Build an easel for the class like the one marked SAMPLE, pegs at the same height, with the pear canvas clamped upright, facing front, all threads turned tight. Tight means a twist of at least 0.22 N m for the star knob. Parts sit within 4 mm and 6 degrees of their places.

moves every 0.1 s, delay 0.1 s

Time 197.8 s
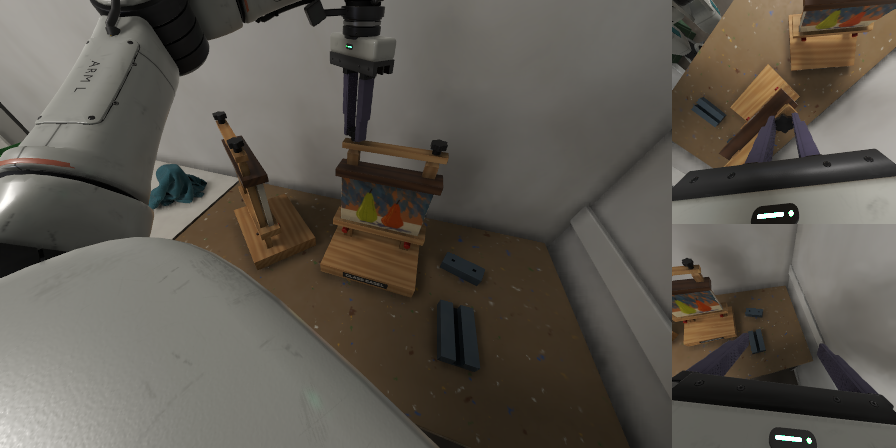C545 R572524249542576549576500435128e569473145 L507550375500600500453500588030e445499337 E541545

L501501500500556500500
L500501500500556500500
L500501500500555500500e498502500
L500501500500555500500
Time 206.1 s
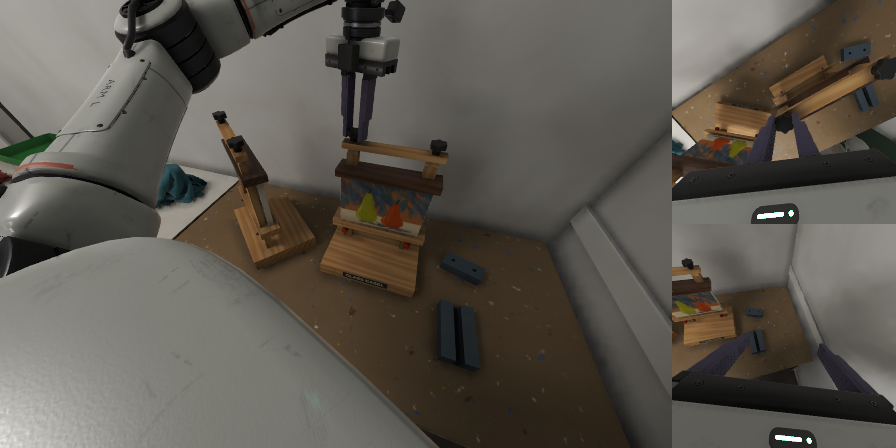C545 R572523249542576549576500435128e569473145 L507550375500600500576500435030e446505339 E541545

L500500500500500499513
hold
hold
L501500500500500500500
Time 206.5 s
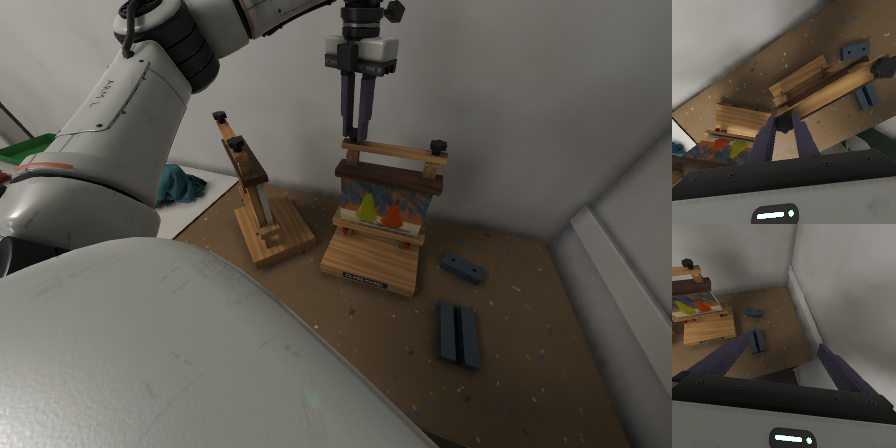C545 R572523249542576549576500435128e569473145 L507550375500600500575500434030e445505339 E541545

hold
hold
hold
hold
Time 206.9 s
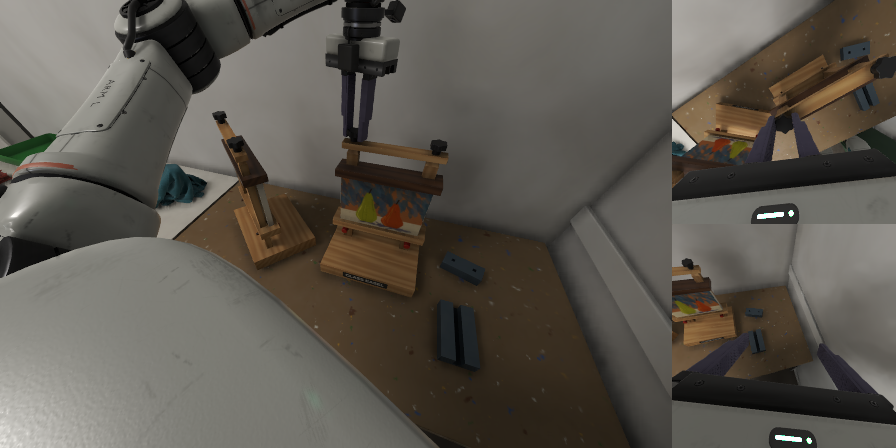C545 R572523249542576549576500435128e569473145 L507550375500600500575500434038e446505339 E541545

L500500500500496500500
L500500500500476500500e499495498
L500500500500454500500
L500499500500444500500
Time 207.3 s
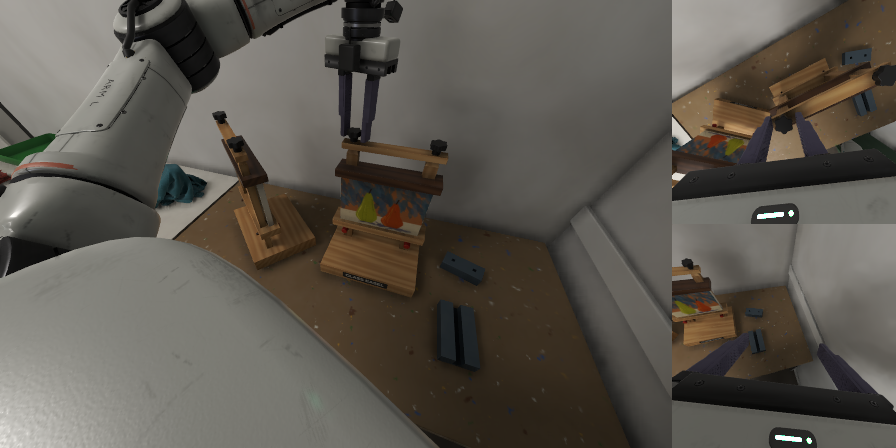C545 R572523249542576549576500435128e569473145 L507550375500600500585500447043e445505339 E541545

L500500500500443500500
L500500500500443499500
L500500500500442499500e498495498
L499500500500442500500
